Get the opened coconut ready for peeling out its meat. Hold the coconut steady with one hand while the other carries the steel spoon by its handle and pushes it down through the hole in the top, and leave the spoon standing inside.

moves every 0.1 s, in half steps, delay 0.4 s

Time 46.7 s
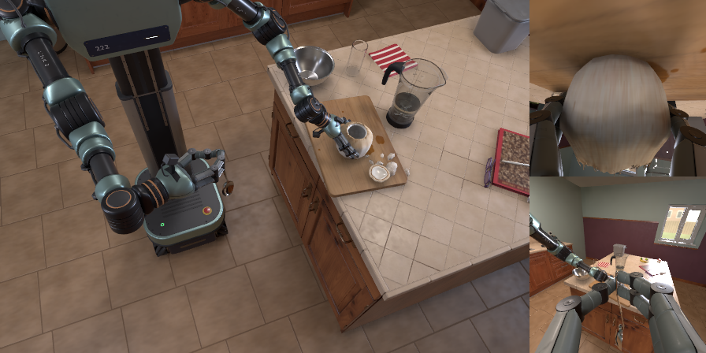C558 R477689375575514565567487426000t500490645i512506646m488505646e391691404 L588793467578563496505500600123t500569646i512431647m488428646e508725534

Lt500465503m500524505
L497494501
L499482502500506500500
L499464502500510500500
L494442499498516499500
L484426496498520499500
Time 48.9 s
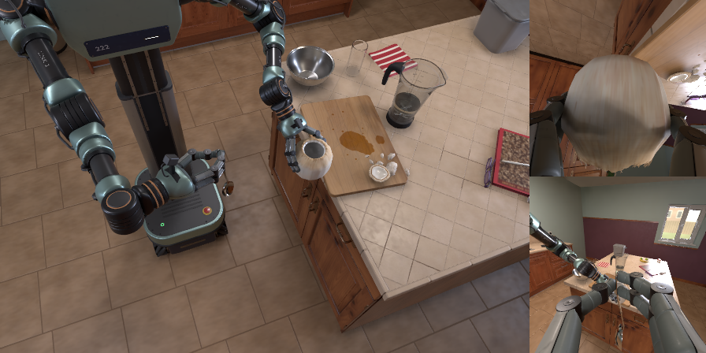C558 R477689374575514565567487426000t500490645i512506646m488505646e391691404 L541765427550563441576500565120t500568646i512432647m488430647e509721542

L415474433498532499500
L415476433500534500500
L413476432500534500500
L413474432498534499500
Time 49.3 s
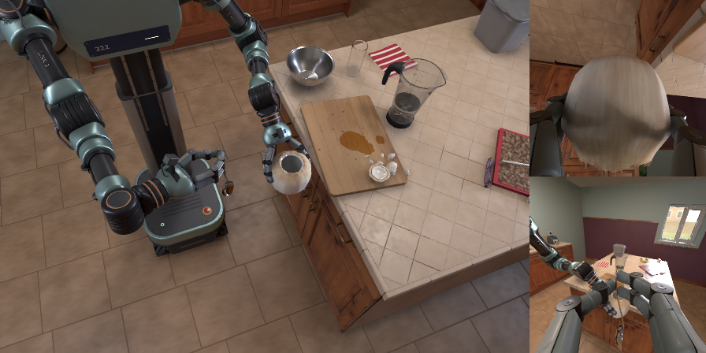C558 R477689374575514565567487426000t500490645i512506646m488505646e391691404 L523761411534563430590500544120t500568646i512432647m488430647e494736531

L415474433498534499500
L419476435500532500500
L425476441500528500500
L434478450500526500500m500522505
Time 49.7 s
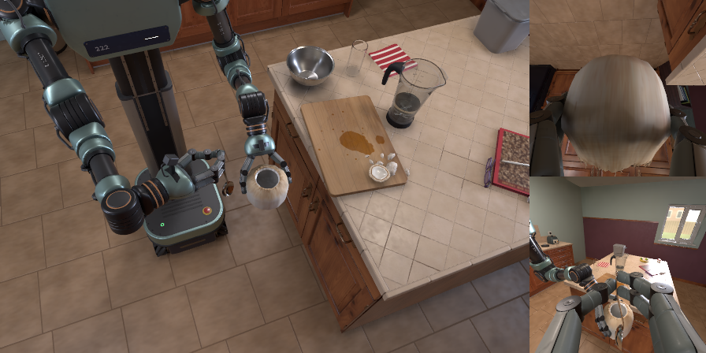C558 R477689374575514565567487426000t500490645i512506646m488505646e392691404 L505757395517563424598500521120t500568646i512432647m488430647e477744515

L446482461500522500500
L459484470497516501500
L476488485497508501500
hold
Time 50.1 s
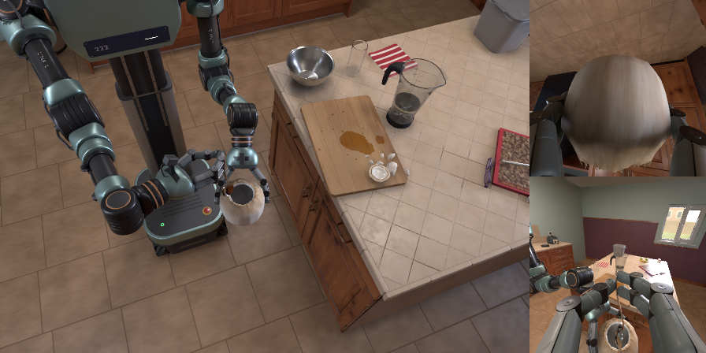C558 R477689374575513565567487426000t500490645i512506646m488505646e392691404 L488753381500563422600499499120t500568646i512432647m488430647e464746498

L498494504
L500496504500500500500
R495500504
R493518505497500501500 L498494504
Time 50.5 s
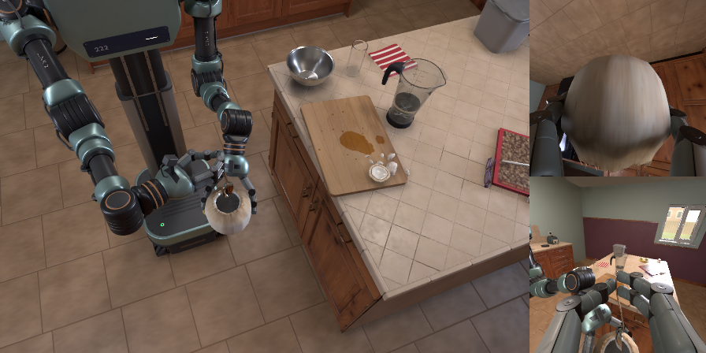C558 R477689374575513565567487426000t500490645i512506646m488505646e392691404 L481751375492563423599500489120t500568646i512432647m488430647e458745489

R492538507495500502500
R491552509496500500500
R490554511495500497500
R486556513492500494500
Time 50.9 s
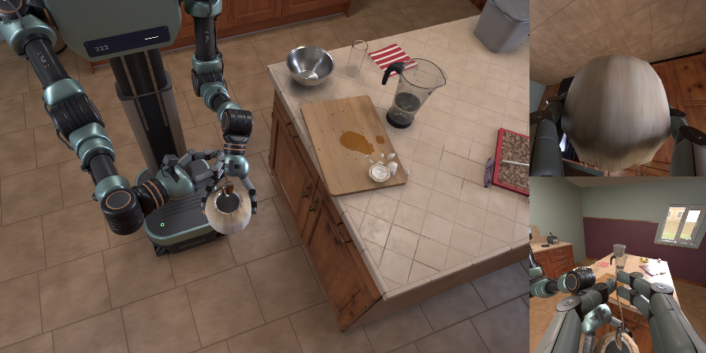C558 R477689374575514565567487426000t500490645i512506646m488505646e392691404 L481751375492563423599500489120t500568646i512432647m488430647e458744489

R485554517490500493500
R482548522488500489500 Lt500464503i500530504m500521504
R477540526484500487500
R477534526484500487500
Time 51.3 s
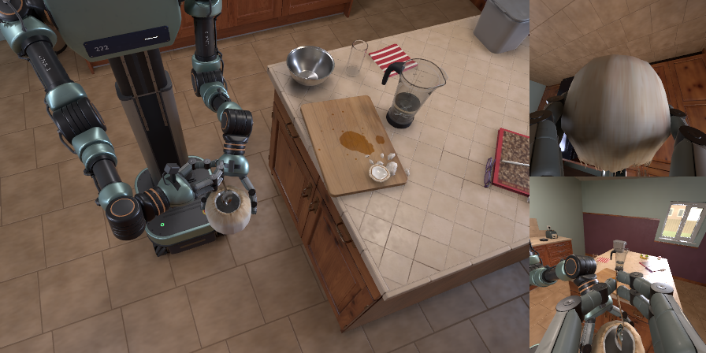C558 R476701375575516565566484427000t500490645i512506646m488505646e391696406 L481751375492563423599500489120t500568646i512432647m488430647e458744489

R477532526485500485500
R477532526485498485500
R477532526485498485500
R479528523485500485500
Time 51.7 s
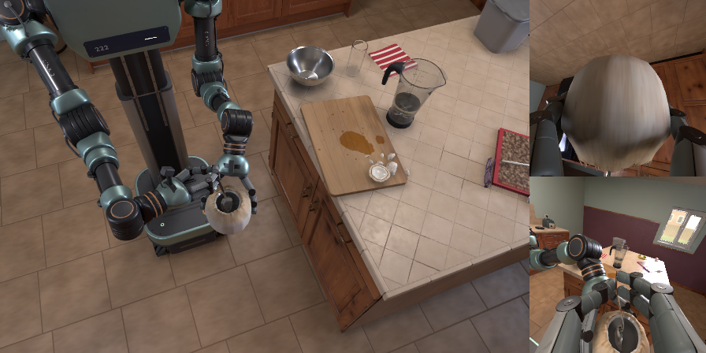C558 R472712379576516563564471429000t500490645i512506646m488505646e388708411 L481751375492563423599500489120t500568646i512432647m488430647e458744489

R483524520488500489500
R489512512492500494500t500513494i500487493m500490495
hold
hold
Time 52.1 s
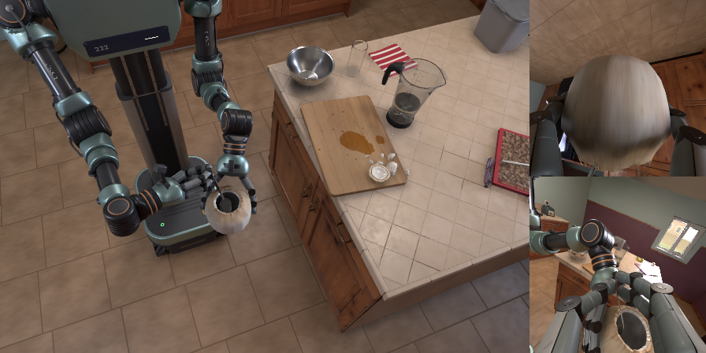C558 R468719384577514562561457433000t500490645i512506646m488505646e386717418 L481751375492563423599500489120t500568646i512432647m488430647e458744489

hold
hold
Rt500510496i500491496m500492497
R497496505t500503499i500497499m500497499
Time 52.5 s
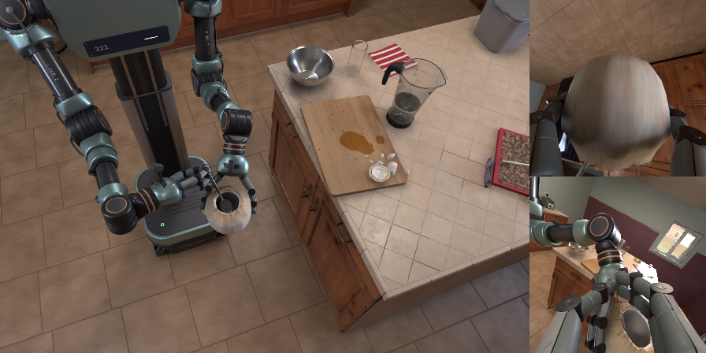C558 R466722385578514561559451435000t500490645i512505646m488505646e384722421 L481751375492563423599500489120t500568646i512432647m488430647e458744489

Rt500499500i500501500m500501500
Rt500498500i500502500m500502500
Rt500497500i500503500m500503500
Rt500496500i500504500m500504500
Rt500488500i500514500m500514500
Rt500486500i500516500m500516500
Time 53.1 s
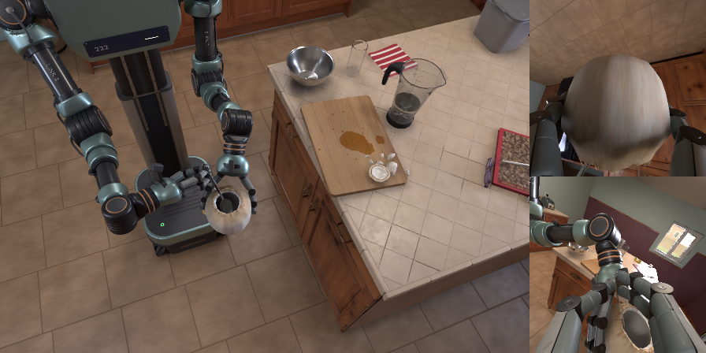C558 R466722385578514561559451435000t500489645i512506646m488506646e384721421 L481751375492563423599500489120t500568646i512432647m488430647e458744489

hold
Rt500495500
hold
hold
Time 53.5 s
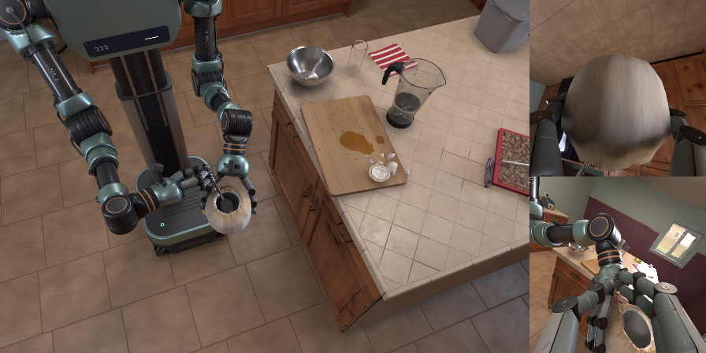C558 R466722385578514561559451435010t500484645i512511646m488511646e384721421 L481751375492563423599500489120t500568646i512432647m488430647e458744489

hold
hold
R479494489
R459490474 Lm500520505
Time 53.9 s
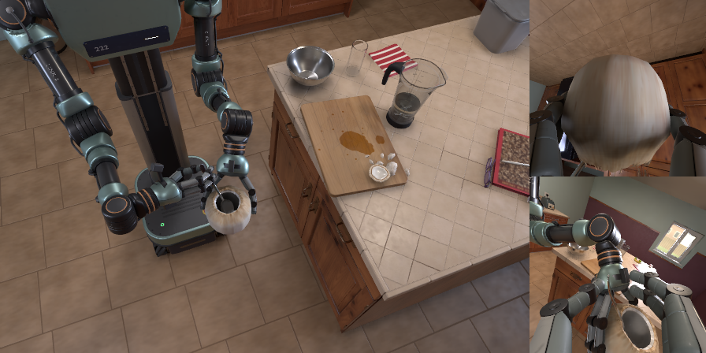C558 R466722385578514561559451435034t500473645i512524646m488524646e384721421 L481751375492563423599500489120t500568646i512432647m488430647e458744489

R448488466
R445488462 L498494504
R450490467 L508496511500496500500
R457490473 L518500521500492500500
R477492488 L527502530498488499500
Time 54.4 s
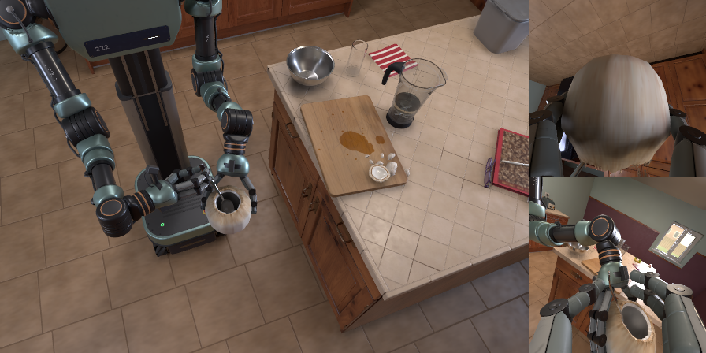C558 R462721382578514561559451435034t500473645i512524646m488525646e382721419 L481751375492563423599500489120t500568646i512432647m488430647e458744489

L535502536498486499500
L542506544500484500500
L551508549500480500500
R498498504 L557510555500476500500
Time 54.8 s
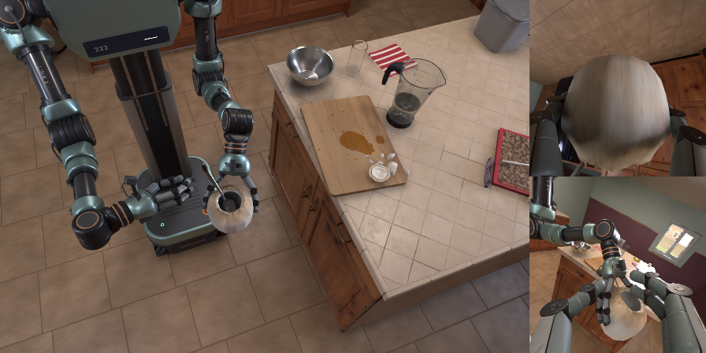C558 R452719374578514561559451435034t500473645i512525646m488525646e376719413 L483751377494563423600500492120t500568646i512432647m488430647e460745491

L563510560498474499500
L570510565498470499500
L576512571500468500500
L578512572500468500500
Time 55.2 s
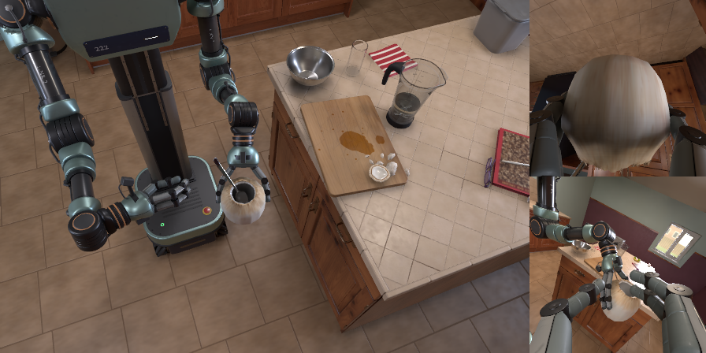C558 R452719374578514561559451435034t500473645i512525646m488525646e375718412 L492754385503563422600500504120t500568646i512432647m488430647e466746501

L578514572500468500500
L579514570498468499500
L578514572498468499500
L576514571500468500500
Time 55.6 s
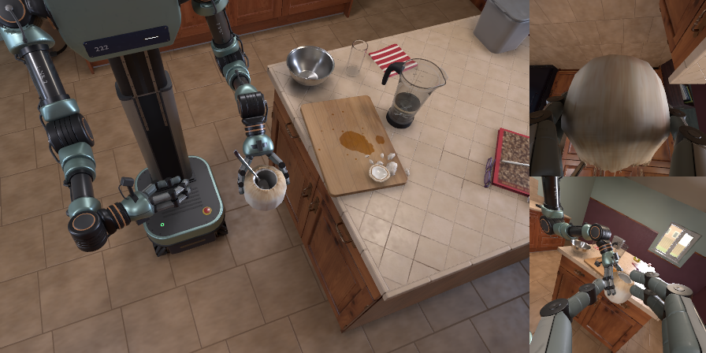C558 R451719374578514561559451435034t500473645i512525646m488525646e375718412 L508757398520563425597500526120t500568646i512432647m488430647e479744517

L575512568500468500500i500531504m500519504
L577514569500466500500
L576514571500466500500
L576512571501468498500
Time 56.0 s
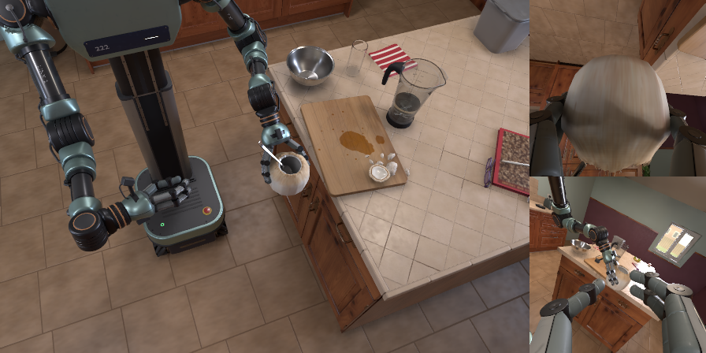C558 R452719374578514561559451435034t500473645i512525646m488525646e375718412 L526761414537563431588500547120t500568646i512432647m488430647e495734533

L576512571501468498500
L575512568498468499500
L578514572498466499500
L576512571500466500500
